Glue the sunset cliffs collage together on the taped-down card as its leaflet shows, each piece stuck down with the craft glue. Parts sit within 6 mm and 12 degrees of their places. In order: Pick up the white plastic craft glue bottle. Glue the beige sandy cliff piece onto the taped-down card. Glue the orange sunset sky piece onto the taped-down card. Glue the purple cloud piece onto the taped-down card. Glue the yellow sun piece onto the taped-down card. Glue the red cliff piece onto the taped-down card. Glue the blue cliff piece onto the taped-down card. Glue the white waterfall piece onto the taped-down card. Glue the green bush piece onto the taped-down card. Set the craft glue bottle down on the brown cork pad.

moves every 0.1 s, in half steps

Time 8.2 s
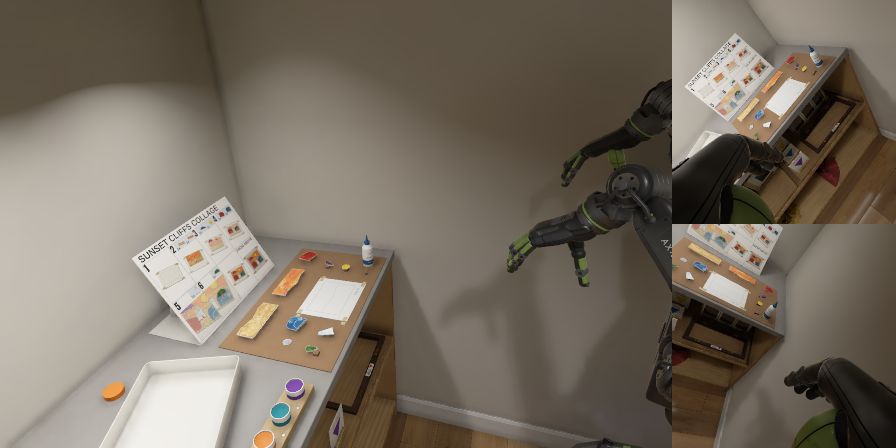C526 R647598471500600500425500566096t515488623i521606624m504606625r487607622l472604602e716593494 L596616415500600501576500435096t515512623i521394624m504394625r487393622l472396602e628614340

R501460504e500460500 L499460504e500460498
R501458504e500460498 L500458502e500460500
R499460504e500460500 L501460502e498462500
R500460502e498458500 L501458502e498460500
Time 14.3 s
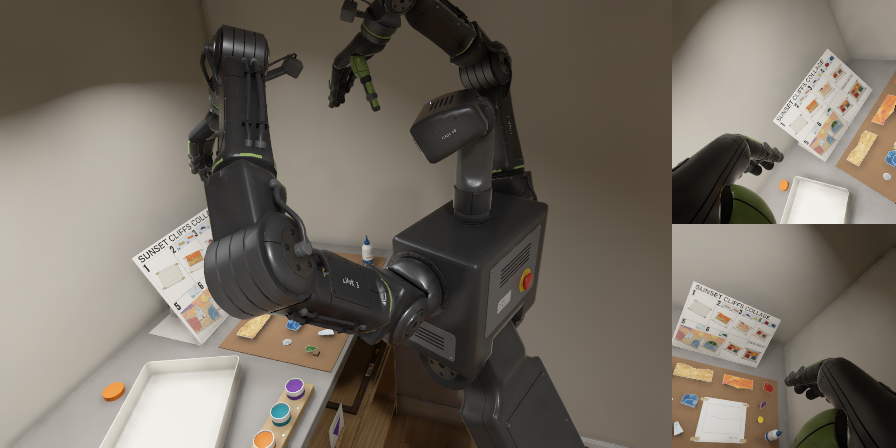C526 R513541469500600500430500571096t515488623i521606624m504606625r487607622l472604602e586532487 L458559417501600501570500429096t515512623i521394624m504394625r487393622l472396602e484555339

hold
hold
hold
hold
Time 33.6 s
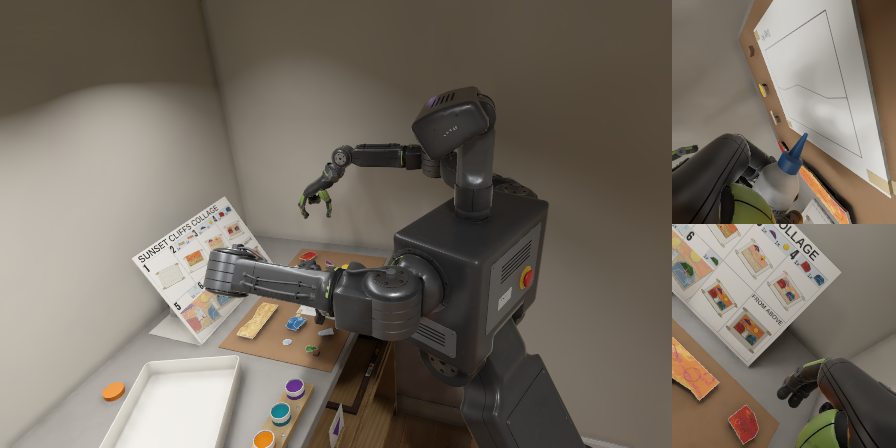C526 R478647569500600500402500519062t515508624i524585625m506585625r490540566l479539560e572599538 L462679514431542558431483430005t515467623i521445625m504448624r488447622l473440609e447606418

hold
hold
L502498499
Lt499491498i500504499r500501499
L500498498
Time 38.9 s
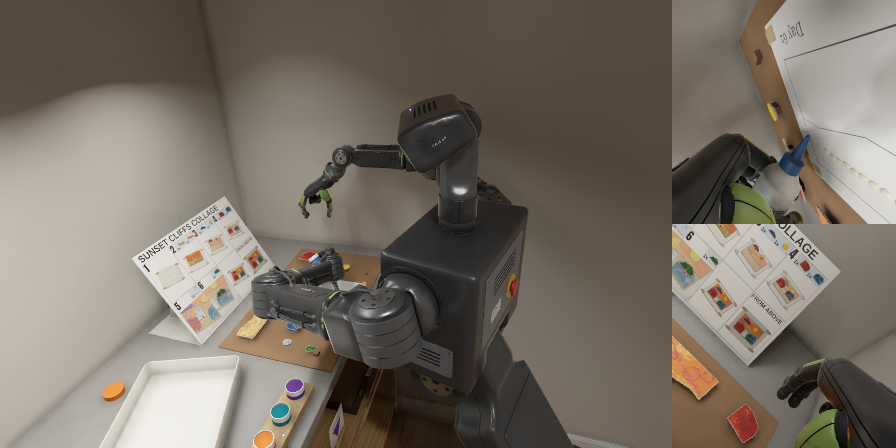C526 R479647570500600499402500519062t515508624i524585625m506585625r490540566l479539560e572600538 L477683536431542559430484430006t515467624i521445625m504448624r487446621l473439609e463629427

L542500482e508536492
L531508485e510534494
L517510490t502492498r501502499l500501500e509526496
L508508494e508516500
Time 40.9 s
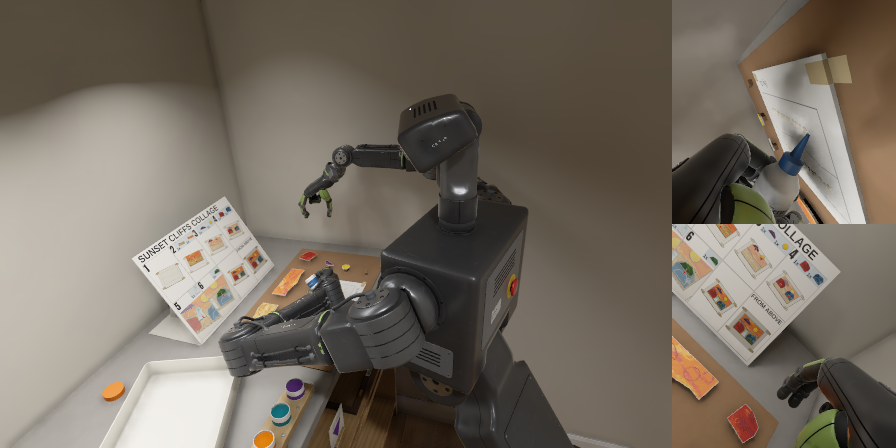C526 R479647570499600499402500519062t515508624i524585625m506585625r490540566l479539560e572600538 L474685509431543559430484430006t515467624i521445625m504448624r488447621l473440608e450641402

L498484493t500495499i500503499m500499501
L500480498
L500482498l499500500
L500486498
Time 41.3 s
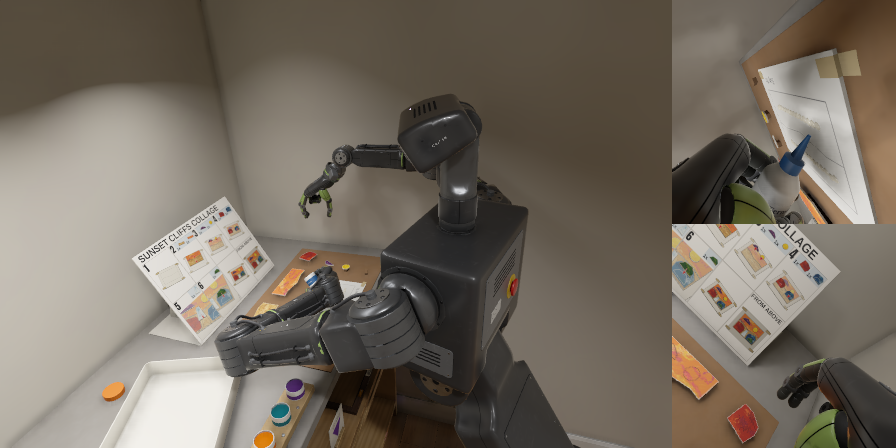C526 R479647570499600499402500519062t515508624i524585625m506585625r490540566l479539560e572600538 L474682509431542559430484430007t515468624i521445625m504447625r488447621l474439609e449639402

hold
Lt501494498l500501500
Lt501492498i499504499m500501499l501501500
L501494496t501492498
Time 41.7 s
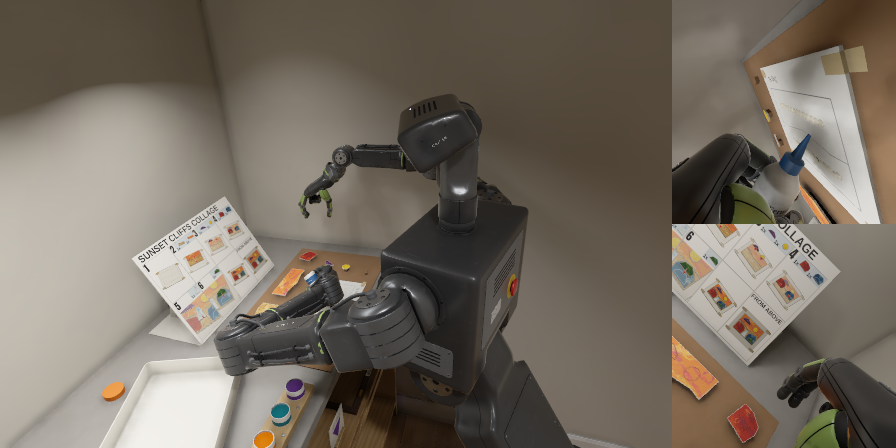C526 R479647570499600499402500519062t515508624i524585625m506585625r490540566l479539560e572600538 L474681509431542559431484430006t515467623i521445625m504447624r488447621l473439609e449639402

L496478491
R500498494 L489456485i500505498e483462496
R493500480 L481430477501498496500
R483506463500502500500 L473414467504496491500
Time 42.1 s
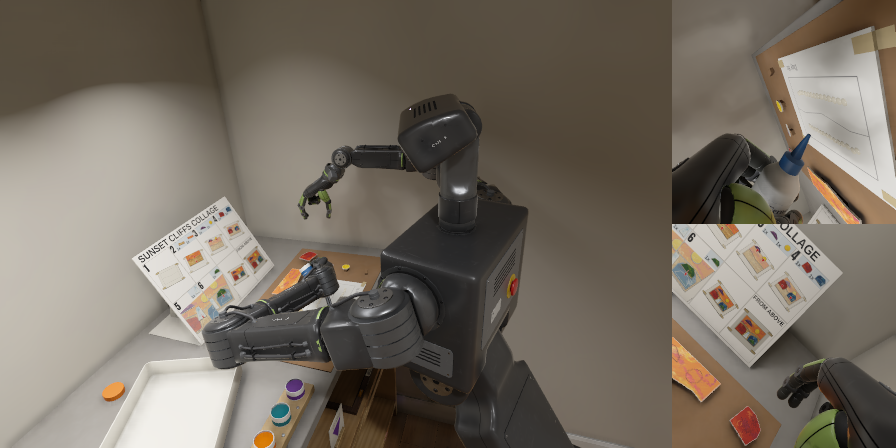C526 R478648567499600499402500519062t515508624i524585625m506585625r490540566l479539560e572600538 L471670505431543558431486429005t516467623i521446625m504448624r488447621l473439609e445632400

R469512443500504500500 L464410454508494485500
R461516424500504500500 L458412446509494480500
R455516415500504500500e468490494 L453418441511492474500
R454518412500504500500 L450424438513490472500
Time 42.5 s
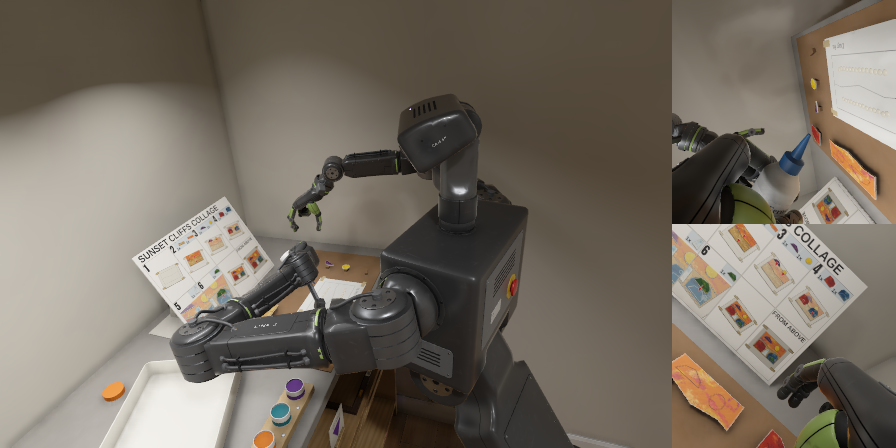C526 R469652552500600499402500522062t515508624i524585625m506585625r490540566l479539560e568599538 L461652494436550558434503425004t516467623i521446625m504448624r488447621l473439609e438622385

R452520412500504500500 L448428437514488470500
R454522412500506500500 L447432439514488468500
R456524413500506500500 L448434437516488467500e500466407
R456526413500506500500 L448434437516488467500e506466409
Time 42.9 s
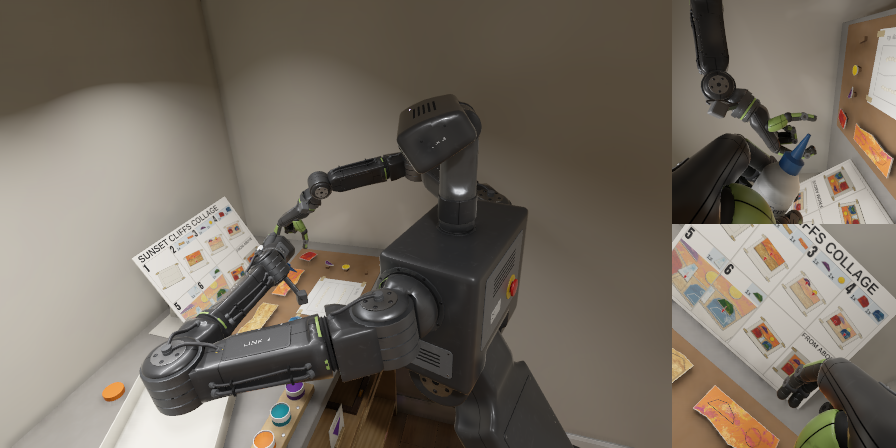C526 R459656536500600499403500526062t515508624i524585625m506585625r490540566l479539560e559599535 L451640482443558558443523421004t516467623i521446625m504448624r488447621l473439609e437616364

R456528413500506500500 L448432437514488468500
R455530415500504500500e434504473 L448434437514488468500t500493499i500503500r500502499
R457534417500504500500e432506469 L451436438514490468500
R458536420500506502500 L452440443514490470500
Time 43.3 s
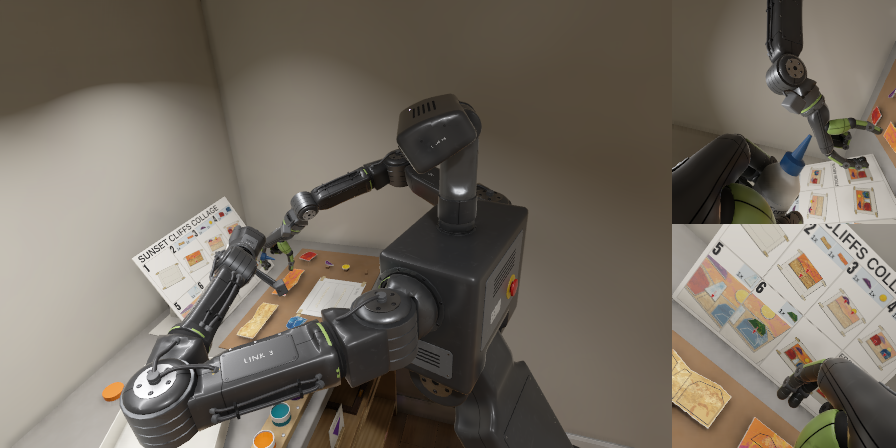C526 R448665515500600500405501530062t515508624i524585625m506585625r490540566l479539560e545599530 L439625467454565561460546421006t515468624i522444626m504448624r488447621l473439609e441609345

R460542422500508502500 L464452456512490478500
R459544424498506500500 L477466469508494484500
R462544429498506500500 L489482485
R468542436500506500500e445522455 L497492497500498498500i499506498r500501500
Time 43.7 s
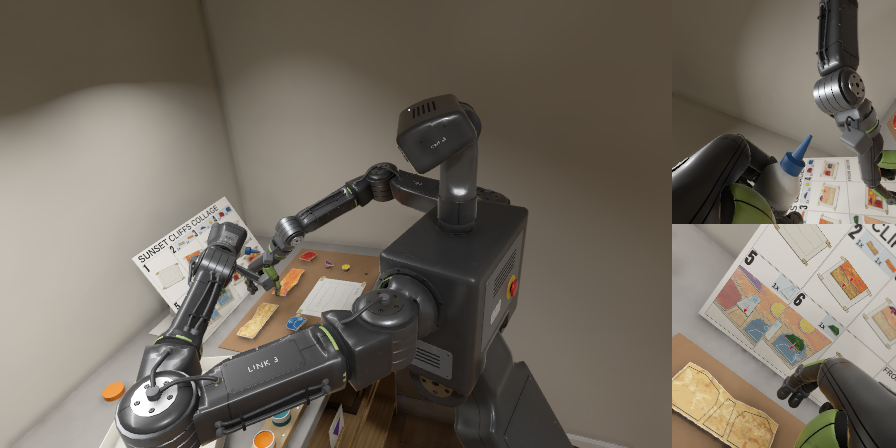C526 R438675499501600499406501535062t515508624i524585625m506585625r490540566l479539560e531606521 L433619461459566563468554422007t515468624i522444626m504448624r488447621l473439609e444606337

R477534451
R485524468500502502500 L506498501
R496512483500502502500
R501500494
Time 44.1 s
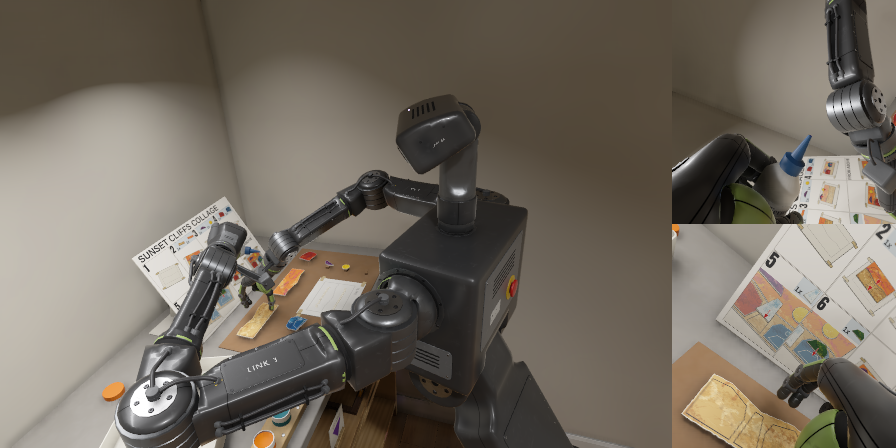C526 R435679493500600499407501537062t515508624i524585625m506585625r490540566l479539560e525609516 L433619462458566562469554422006t515468624i521445625m504448624r487447622l473439609e444606337

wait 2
R502498500
hold
L504498501
L505498503
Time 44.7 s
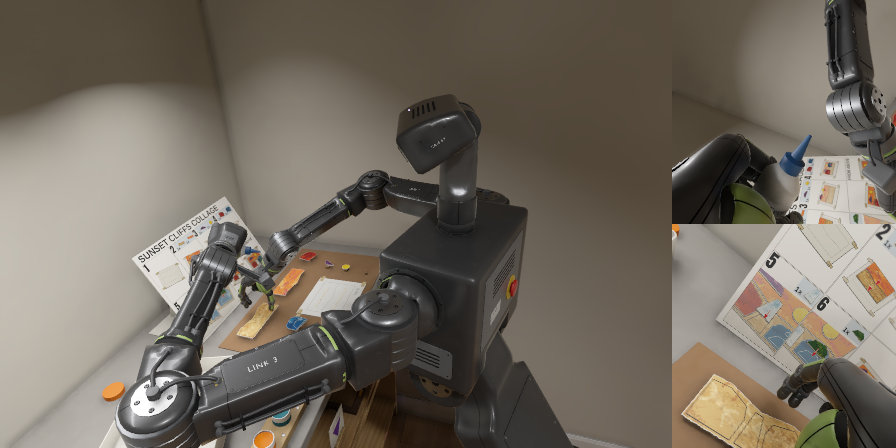C526 R435679493500600499407500536062t515508624i524585625m506585625r490540566l479539560e525609515 L433619462458566562469554422006t515468624i521445625m504448624r487447622l473439609e444606337

hold
hold
hold
R501508494
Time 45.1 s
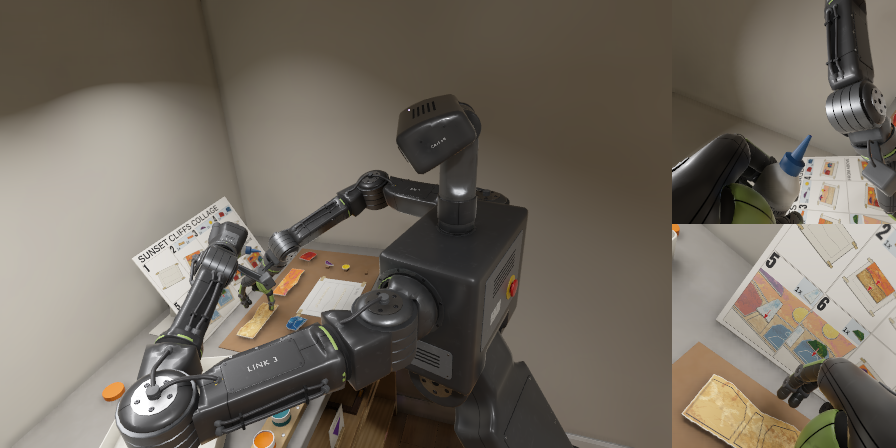C526 R435679493500600499407500536062t515508624i524585625m506585625r490540566l479539560e525609515 L434619462458566562469554422006t515468624i521445625m504448624r487447622l473439609e444606338

R499520487502500500500
R497528487
R496528491
R500526494
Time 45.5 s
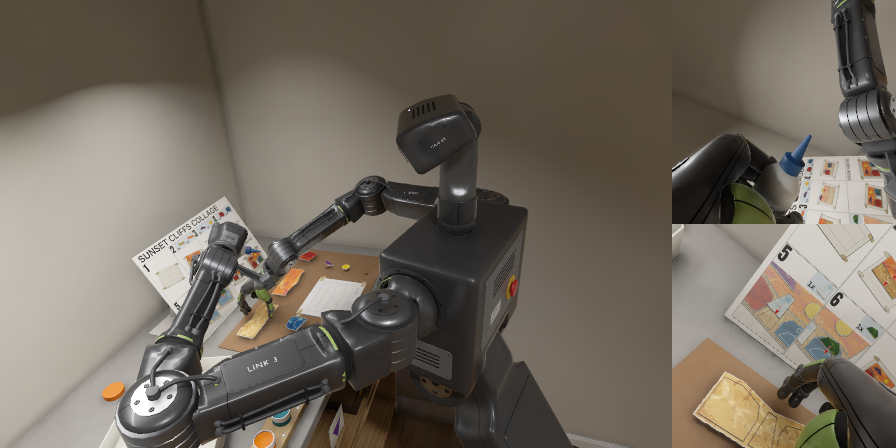C526 R434685491500600500407500537062t515508624i524585625m506585625r490540566l479539560e523612513 L434619462458566562469554422006t515468624i521445625m504448624r487447622l473439609e444606338

R503520497 L504498501
hold
hold
hold
Rt500505500i500495500m500495500
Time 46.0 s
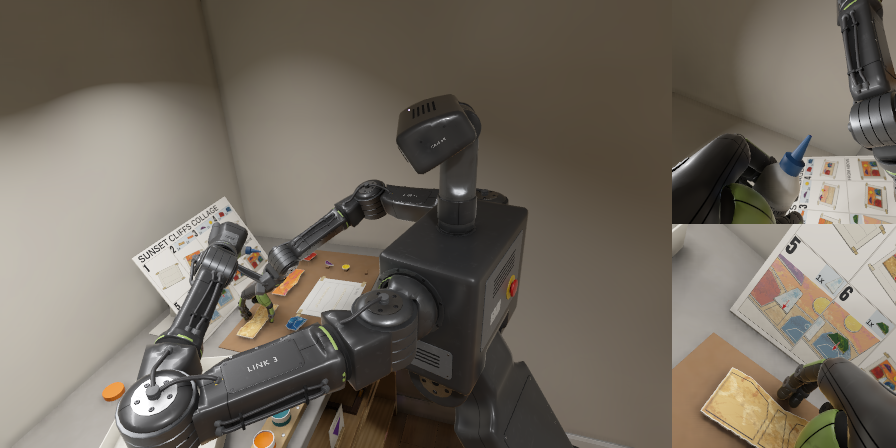C526 R434688490500600500407500536062t515508624i524585625m506585625r490540566l479539560e523614513 L434619462458566562469554422006t515468624i521445625m504448624r487447622l473439609e444606338

hold
Rt500505500i500495500m500495500
Rt500504500i500495500m500495500
Rt500504500i500495500m500495500
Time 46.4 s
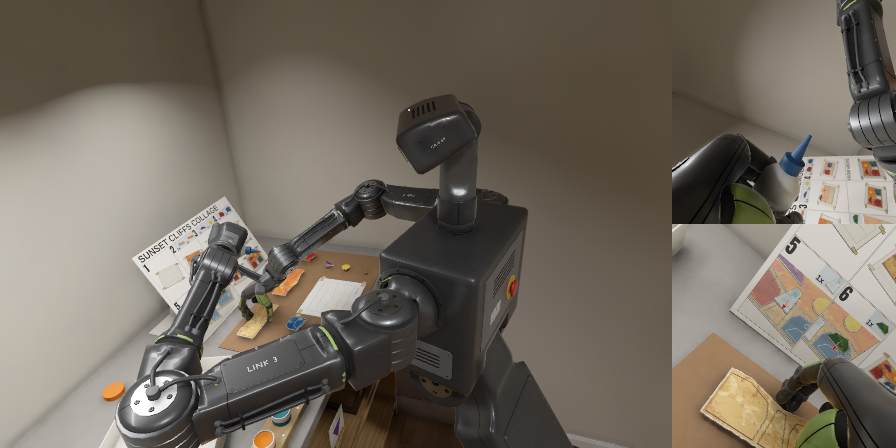C526 R434688490500600500407500536050t515514624i524579625m506579625r490540566l479539560e523614513 L433619462458566562469554422006t515468624i521445625m504448624r487447622l473439609e444606338

Rt500504500i500495500m500495500
Rt500504500i500495500m500495500
Rt500504500i500495500m500495500
Rt500504500i500495500m500495500
